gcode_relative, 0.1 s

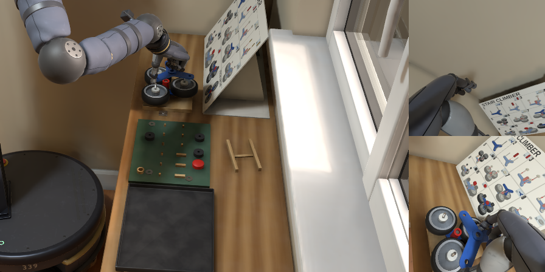R 427 -205 871, -6 9 -99, 86 51 -1, 50, tips 15 2 125, 15 90 126, 6 45 63, -10 43 56, -22 41 51. L 610 -23 1313, 0 0 -100, -100 0 0, 96, tips 15 12 123, 21 -106 124, 4 -106 125, -13 -107 122, -28 -104 102. Camera 111 -1605 1815, 24 74 -63, 97 -24 8

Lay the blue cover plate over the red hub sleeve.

T1 G91 G1 X-1.9 Y7.6 Z2.1 A0.5 B0.1 C3.8 S35.5
